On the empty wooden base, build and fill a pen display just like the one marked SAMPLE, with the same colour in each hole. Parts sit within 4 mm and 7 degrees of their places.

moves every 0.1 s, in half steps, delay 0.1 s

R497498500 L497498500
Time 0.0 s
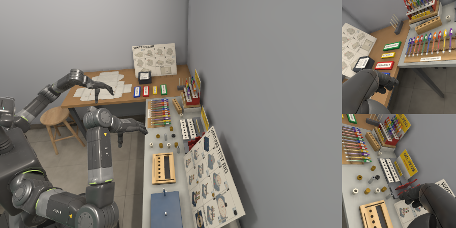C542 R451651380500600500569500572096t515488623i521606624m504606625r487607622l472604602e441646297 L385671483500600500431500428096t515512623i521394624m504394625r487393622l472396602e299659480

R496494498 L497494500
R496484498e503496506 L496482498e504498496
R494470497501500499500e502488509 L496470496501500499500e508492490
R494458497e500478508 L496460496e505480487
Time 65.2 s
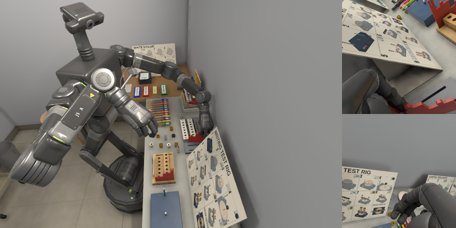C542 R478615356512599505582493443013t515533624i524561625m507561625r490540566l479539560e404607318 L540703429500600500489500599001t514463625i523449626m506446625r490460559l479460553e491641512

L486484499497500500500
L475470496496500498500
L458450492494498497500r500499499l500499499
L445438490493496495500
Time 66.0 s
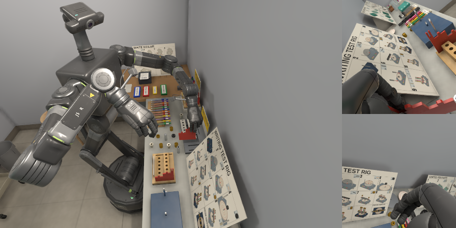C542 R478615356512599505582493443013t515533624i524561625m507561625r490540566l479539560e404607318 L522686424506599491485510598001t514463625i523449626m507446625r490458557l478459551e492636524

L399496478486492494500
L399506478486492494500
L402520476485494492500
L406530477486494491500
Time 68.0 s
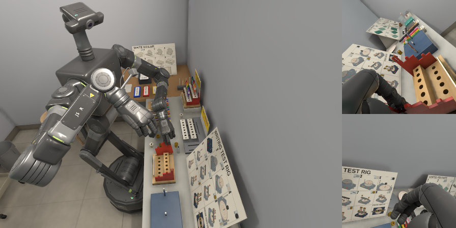C542 R478615356512599505582492443013t515533624i524561625m507561625r490540566l479539560e404607318 L488704414519595473480530593001t514463625i524449626m506446625r490457556l478459551e476661529

L498502510501500501500
L497500494513498502500
L498498477525494501500e530484440
L493498466531494501500
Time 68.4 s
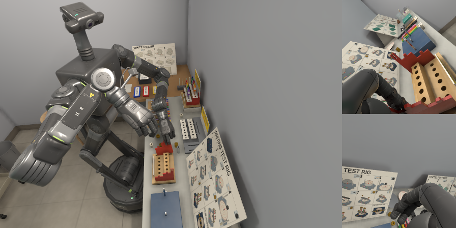C542 R478615357512599504582492443013t515533624i524561625m507561625r490540566l479539560e404607318 L488704415518596479479525595001t514463625i524449626m506446625r490457556l478459551e477661528

L492498467531494501500
L492498480521496502500
L497496494508498500500
hold
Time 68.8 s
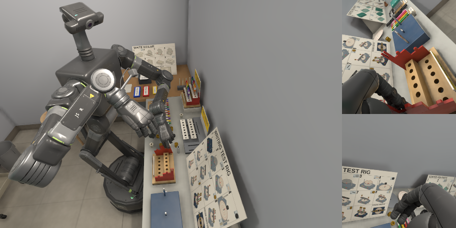C542 R478615356512599505582493443013t515533624i524561625m507561625r490540566l479539560e404607318 L487704409517599497476507597001t514463625i524449626m506446625r490457556l478459551e482658513

hold
L497500503500500506500
L496504498499500511500
L504508499498500518500
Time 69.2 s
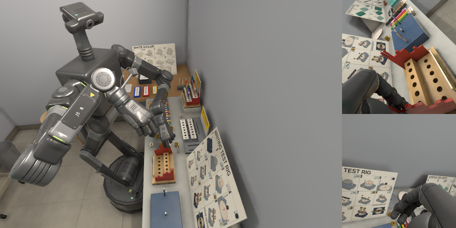C542 R478615357512599504582492443013t515533624i524561625m507561625r490540566l479539560e404607318 L486705410515599497475506597001t514463625i524449626m506446625r490457556l478459551e482657513

L513512502498500521500
L518514505499500523500
L517512504498500521500
L511506503
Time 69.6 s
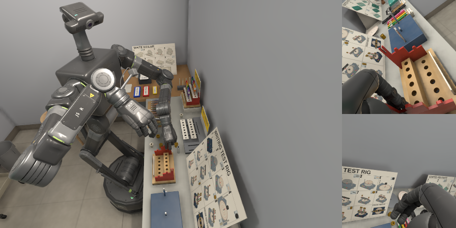C542 R478615356512599505582493443013t515533624i524561625m507561625r490540566l479539560e404607318 L488708410500600496475503597001t514463625i524449626m506446625r490457556l478459551e483656514

L504500502499500499500
L499498501
hold
hold
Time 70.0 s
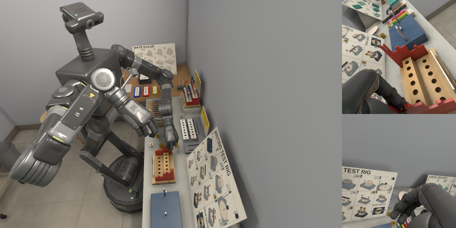C542 R478615356512599505582493443013t515533624i524561625m507561625r490540566l479539560e404607318 L489708409498600496475504597001t514463625i524449626m506446625r490457556l478459551e483656514

hold
L500504503
L500508503
L500506503
Lt503491498i500499501m500503499
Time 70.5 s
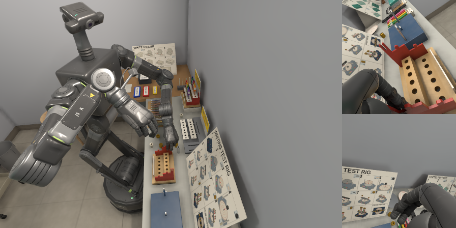C542 R478615356512599505582493443013t515533624i524561625m507561625r490540566l479539560e404607318 L490710410498600495475504597001t514463625i524449626m506446625r490457556l478459551e483657514

Lt501497499i500500501m500501499
Lt500501500m500499500
Lt500502500i499500500
Lt500502500i500498500m500498500
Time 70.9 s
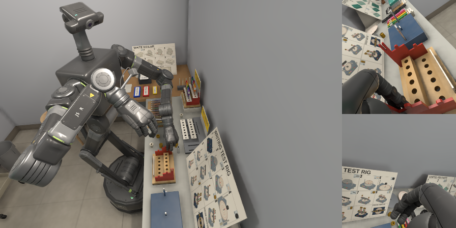C542 R478615356512599505582492443013t515533624i524561625m507561625r490540566l479539560e404607318 L490710410498600495475504597003t514464625i524448626m506445625r490457556l478459551e483657514

Lt500502500i500497501m500497500
Lt501505500i500492500m500494500r500501501l500501501
Li501488500m500496500r500501502l501502503
Lt501501500i500492499m500498500r500502506l501502505
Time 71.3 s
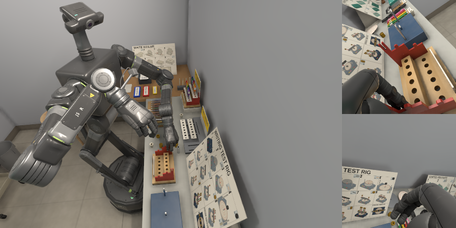C542 R478615356512599505582493443013t515533624i524561625m507561625r490540566l479539560e404607318 L490710410498600496475504597009t514467625i523446627m506441625r490458556l478459551e483657514

Li500497499r500501504
Lt500498499
Lt500499500i500501500r500501503l500500502
Lt500499500
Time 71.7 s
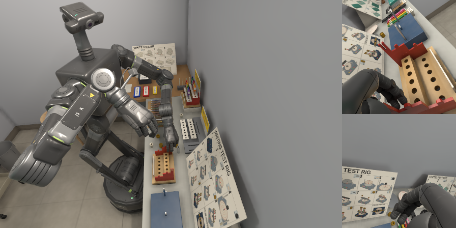C542 R478615356512599505582493443013t515533624i524561625m507561625r490540566l479539560e404607318 L490710410498600496475504597014t515468625i523439625m506439625r490459561l479461556e483657514

Lr500501503l500500502
Lr500500502
L499494501l501500502
L499478501r500499501
